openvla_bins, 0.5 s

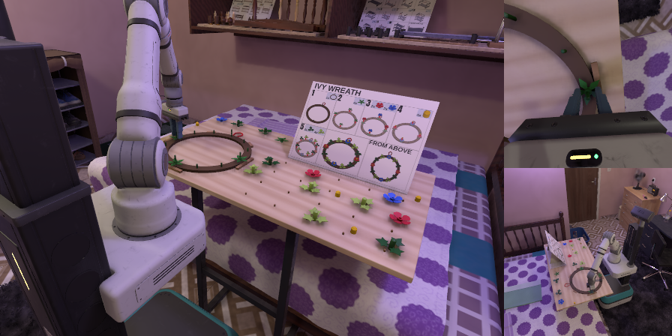R -308 -139 1199, -4 88 47, -75 -34 57, 27. Base. Camera 506, 4 -88 -47

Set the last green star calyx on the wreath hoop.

153 99 114 127 150 140 62 128 128 128
